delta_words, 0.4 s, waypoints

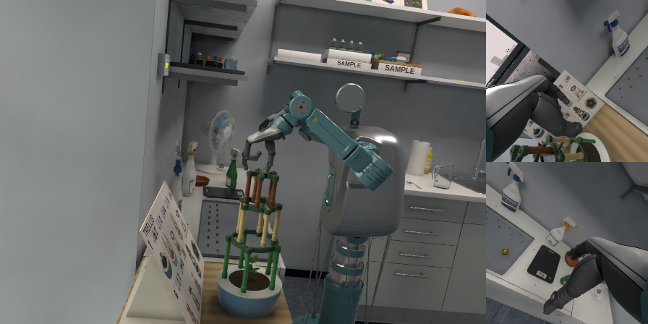R 179 259 1992, 0 100 0, -100 0 8, 96, tips 15 -12 123, 21 106 124, 4 106 125. L 71 253 1173, -1 100 -3, 100 0 -9, 30, tips 15 -15 125, 15 -77 125, 6 -44 74. Base. Camera 607, 2 20 98, 99 -12 0

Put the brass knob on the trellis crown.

R right 0 L left 1 down 59 away 141 tipaway 1 cw 7 close 3t500496500i500502500m500501500 B500500500
